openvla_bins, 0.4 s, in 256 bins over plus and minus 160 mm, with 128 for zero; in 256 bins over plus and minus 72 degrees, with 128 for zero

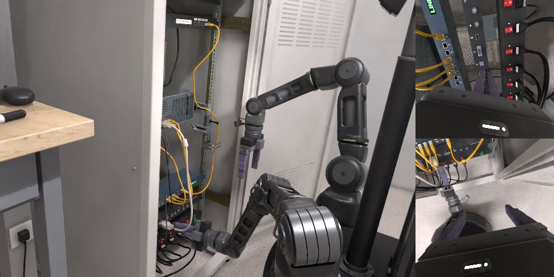R 160 125 1312, -8 94 32, 54 -23 81, 110. L -127 354 1337, -87 -16 47, -20 98 -4, 7. Camera 1111, 8 -94 -33

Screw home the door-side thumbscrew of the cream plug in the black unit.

128 128 128 128 128 128 255 127 130 128 112 125 137 0
